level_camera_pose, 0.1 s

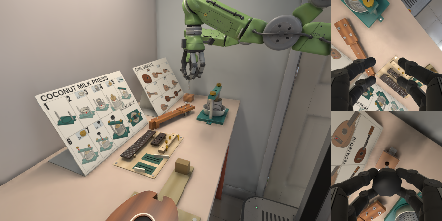R 148 280 1174, 0 100 0, 99 0 10, 28, tips 20 -22 146, 18 22 146, -18 23 146, -18 -21 146. L 108 170 770, 0 100 0, 32 0 -95, 36, tips 19 26 147, 18 -26 147, -18 -26 146, -18 26 146. Base. Camera 440, 0 40 92, 100 1 0
R537570543500600500599500510028t500500500i500500500m500500500r500500500 L527543443500600500532500405036t500500500i500500500m500500500r500500500 B500500500

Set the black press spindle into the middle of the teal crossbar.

R537569543500600500599500510013t499519492i500472488m500472488r500527488
